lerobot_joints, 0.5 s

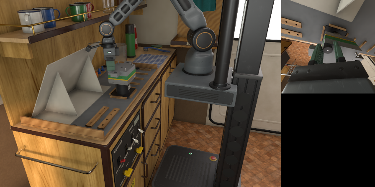R joints -25 27 106 0 48 -5, 462 182 975, -1 -1 -100, 50 -86 0, 32. Torso joints 537. Base. Camera -79 1121 1341, 34 -83 -44, -93 -37 -2
{"j1.pos": -24.6, "j2.pos": 26.5, "j3.pos": 106.4, "j4.pos": -0.4, "j5.pos": 47.8, "j6.pos": -5.4, "grip.pos": 34, "t1.pos": 537.4, "forward.pos": 0.0, "left.pos": 0.0, "turn_left.pos": 0.0}

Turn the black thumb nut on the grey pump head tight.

{"j1.pos": -24.7, "j2.pos": 26.2, "j3.pos": 106.9, "j4.pos": -1.0, "j5.pos": 46.9, "j6.pos": -66.6, "grip.pos": 34, "t1.pos": 537.4, "forward.pos": -0.1, "left.pos": 0.0, "turn_left.pos": 0.0}
